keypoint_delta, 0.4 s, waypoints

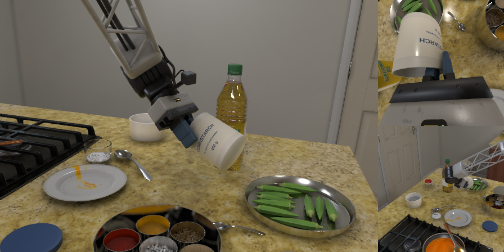R 16 245 680, 58 68 -44, -61 0 -79, 11. Camera 376, 1 30 95, 100 -4 0

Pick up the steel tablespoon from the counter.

R490512507517471482522471489
